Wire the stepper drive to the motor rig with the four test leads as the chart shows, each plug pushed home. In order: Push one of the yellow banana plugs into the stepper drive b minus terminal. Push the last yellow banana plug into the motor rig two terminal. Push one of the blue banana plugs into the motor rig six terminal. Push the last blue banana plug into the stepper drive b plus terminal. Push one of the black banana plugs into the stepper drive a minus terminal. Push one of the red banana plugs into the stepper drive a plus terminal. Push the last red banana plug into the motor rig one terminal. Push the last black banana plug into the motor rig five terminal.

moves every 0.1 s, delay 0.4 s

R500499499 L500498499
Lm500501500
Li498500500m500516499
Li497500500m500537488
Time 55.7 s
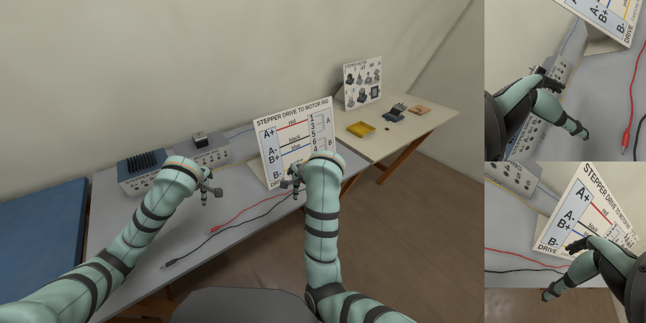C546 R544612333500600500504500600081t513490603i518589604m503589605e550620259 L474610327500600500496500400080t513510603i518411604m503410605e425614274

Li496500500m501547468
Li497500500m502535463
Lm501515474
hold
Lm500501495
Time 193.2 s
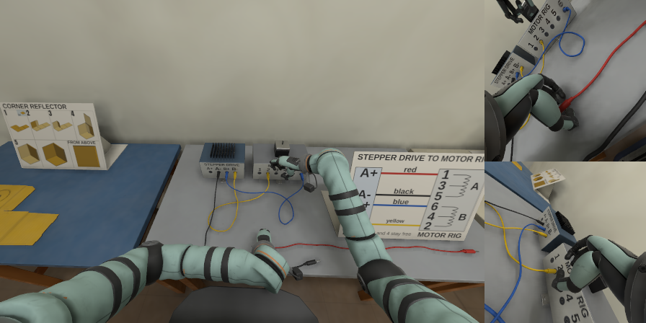C546 R536620352478596519428471562014t514521591i514558592m505537562e581614267 L519649296499600501498501400014t514479590i514442592m505463562e445614277

hold
Lt501496500i501504500
Li501504501
Lt500499500i500504501
Lt500498500i500504500
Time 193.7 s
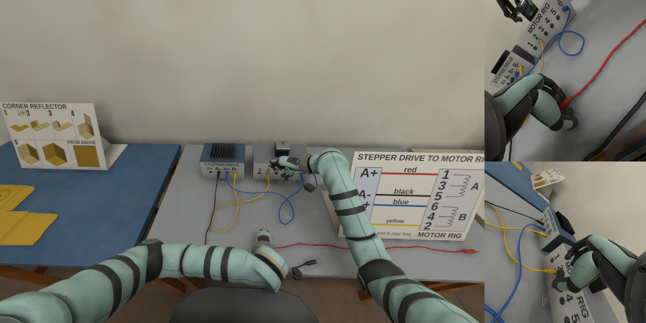C546 R536620352478596519428471562014t514521591i514558592m505537562e582614267 L519649296500600501498501400011t514477590i514444591m505463562e445614277

Lt500498500i500505500
Lt500497500i500505500
Lt500501500i500501500
L499494499t501497498i501503498m500500499
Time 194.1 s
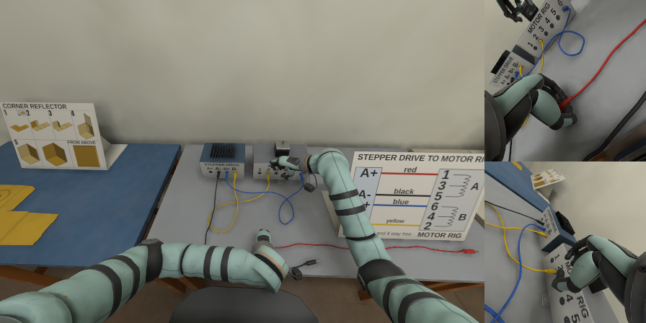C546 R536620352478596519428471562014t514521591i514558592m505537562e582614267 L519649296500600501498501400005t515474590i515449591m505463562e445614277

L499484500t501493496i501506496m500500497
L495476504500503500500t501492496i501507496
L486473512500508500500t501491496i502508496m500500497e483488516
L476473520500512500500m500500497e467477528
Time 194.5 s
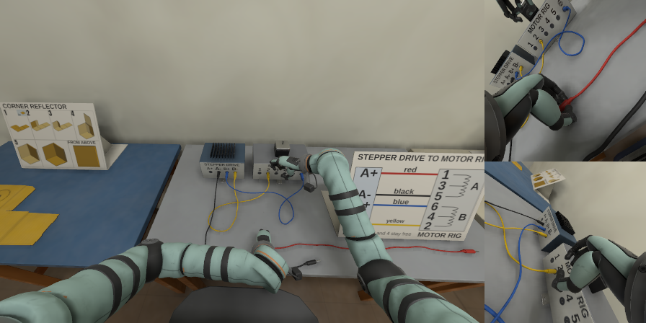C546 R536620352478596519428471562014t514521591i514558592m505537562e582614267 L519649296500600501498501400003t514474591i515452592m505463562e445614277

L468474526499515500500
L461476526499515500500i500508496m500500497
L454482523500513500500
L451487519500511500500
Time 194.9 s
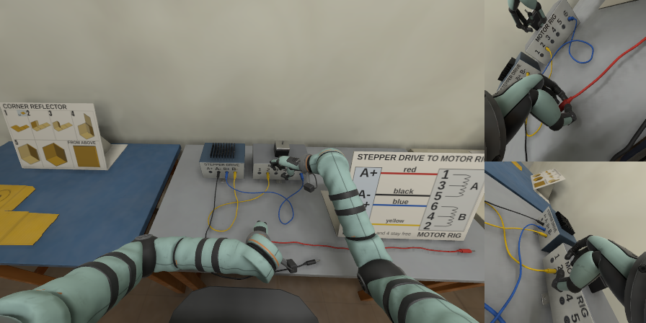C546 R535620352478596520428470562014t514521591i514558592m505537562e581614267 L515639300500600500490500401001t515472589i517453591m505463559e441612280

L450490517500510500500m500500498e440464494
L449491517500509500500
L449491518500509500500
L450492517499509500500
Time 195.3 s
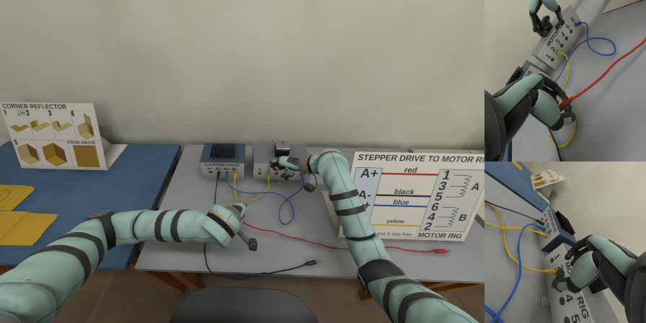C546 R536620352478596519428471562014t514521591i514558592m505537562e582614267 L497631310500600500469500405001t515472589i516453591m506463555e419599288

L450492517499509500500
L449492516500509500500
L449492515500509500500
L449492513500509500500
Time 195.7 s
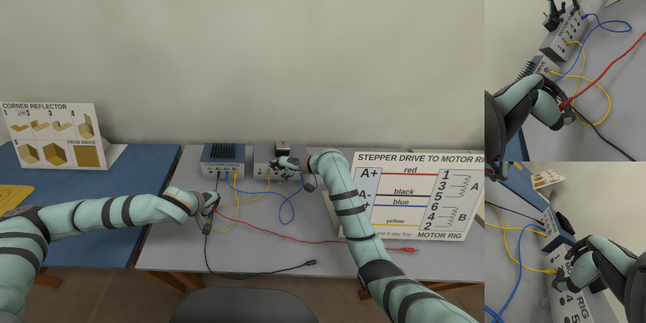C546 R536620352478596519428471562014t514521591i514558592m505537562e582614267 L475627319500600500455500411001t515472590i516453591m506463554e394583283

L449492511500510500500
L449492510500510500500
L448492510500510500500
L448492511500510500500
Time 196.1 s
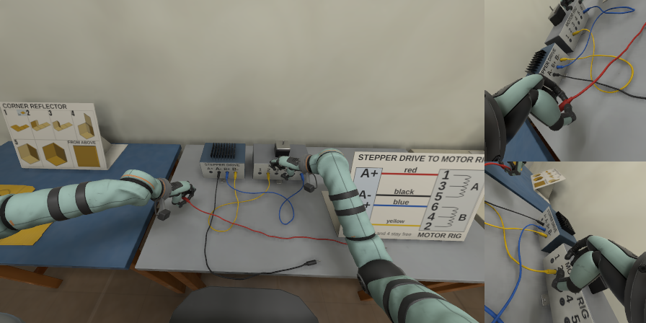C546 R536620352478596519428471562014t514521591i514558592m505537562e582614267 L452624326500600499443500418001t515472590i516453591m506463554e378565271

L448492511500509500500
L453493510500510500500
L462494509500510500500
L483497510501511498500
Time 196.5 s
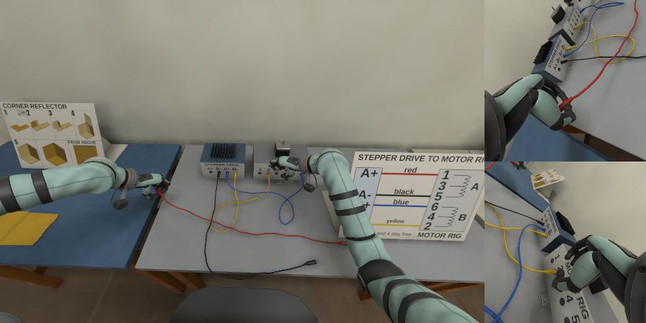C546 R536620352478596519428471562014t514521591i514558592m505537562e582614267 L429621331500600499432500427001t515472590i516453591m506463554e372551261

L510501512502513496500
L532504514502515495500
L545507515502515495500
L551508515503515494500
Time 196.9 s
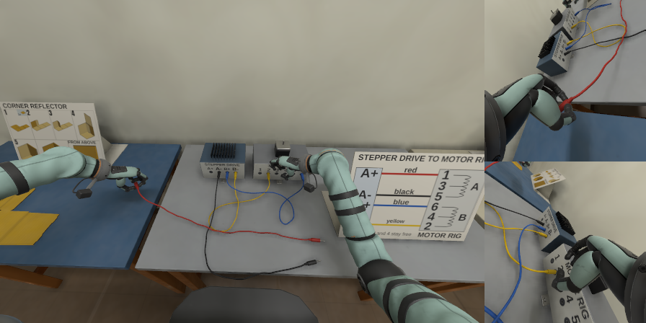C546 R536620352478596519427471562014t514521591i514558592m505537562e582614267 L410619336501600500422501438001t515472590i516453591m506463554e371549258

L552507515503516494500e522526532
L551507515503516494500e526524533
L551507515502515493500e531525533
L551508515502515493500e535525532
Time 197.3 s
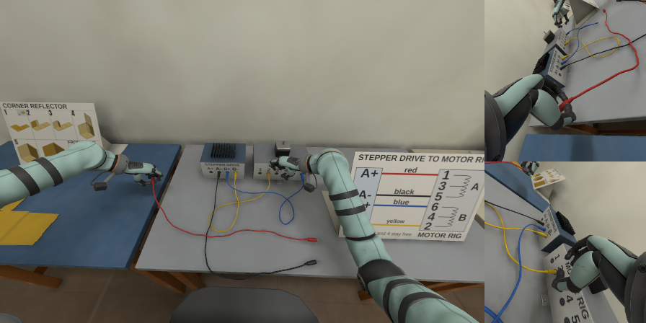C546 R536620352478596519428471562014t514521591i514558592m505537562e582614267 L425622343510600501410509457001t515472590i516453591m506463554e375559267

L551508515503515494500e540523532
L547508514503514494500e541519529
L539508512503512495500
L527511508502508497500
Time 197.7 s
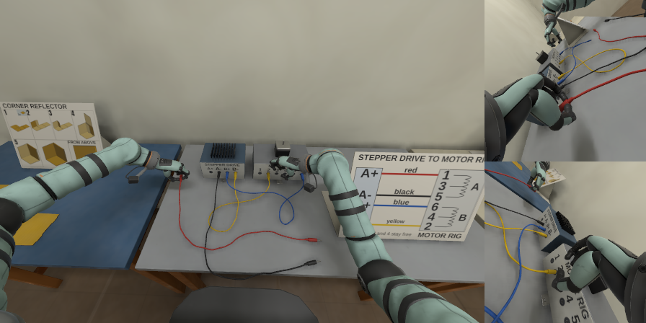C546 R536620352478596520427471562014t514521591i514558592m505537562e582614267 L447626350520598501404520480001t515472590i516453591m506463554e386571281

L513514504501504499500
L504517502e519514503
L501518501e516515500
L500513500
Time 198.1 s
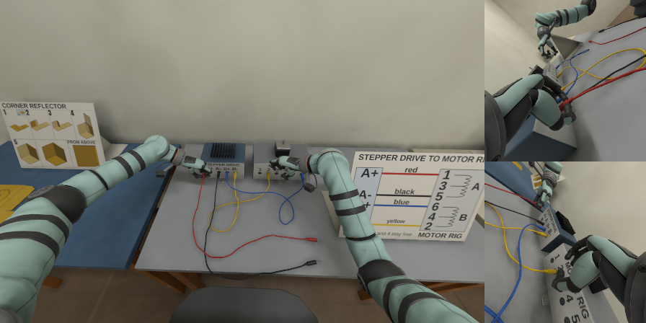C546 R536619351478596519428471562014t514521591i514558592m505537562e582614267 L466631356529596499404529501001t515472589i516453591m506463554e403579293

L500505499
hold
Lt502492498i502509495m500499499
hold
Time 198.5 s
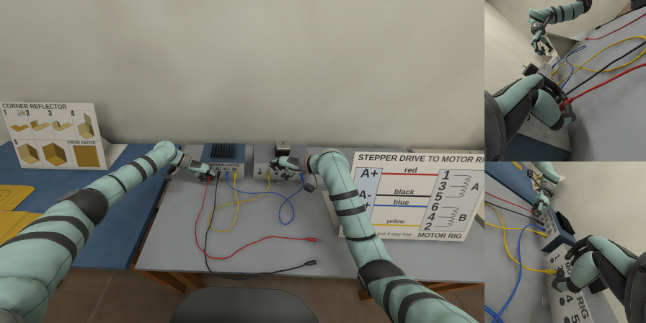C546 R536620352478596520428471562014t514521591i514558592m505537562e582614267 L468639357529596498404529503001t515471589i516453591m506463554e412585295

hold
hold
hold
hold
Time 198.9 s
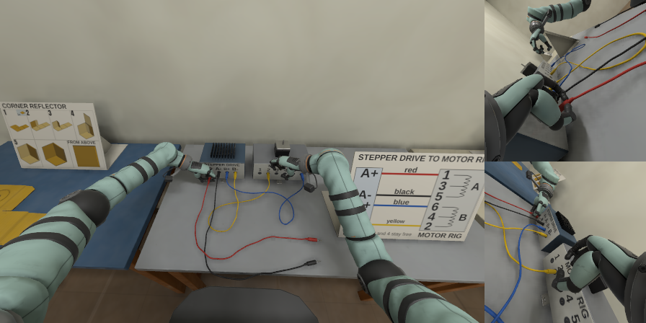C546 R536620352478596519428471562014t514521591i514558592m505537562e582614267 L468640358529596499404529503001t515471590i518453591m506462553e413586295

L500497499499497499500
L499497499498494499500
L499497499498493500500
L499497499499493500500
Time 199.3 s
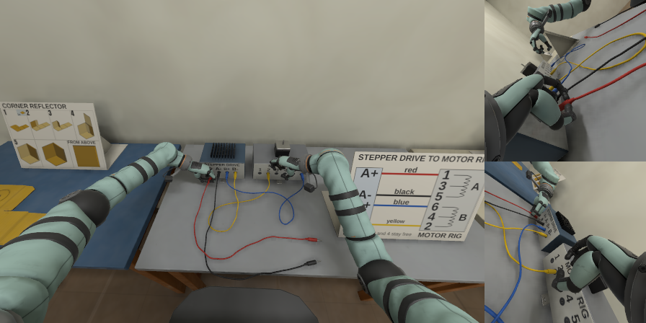C546 R536620352478596519428471562014t514521591i514558592m505537562e582614267 L468640358529596499404529503001t515472591i519453591m506462553e413586295

L500497499499496500500
L500498499
L500499499
hold
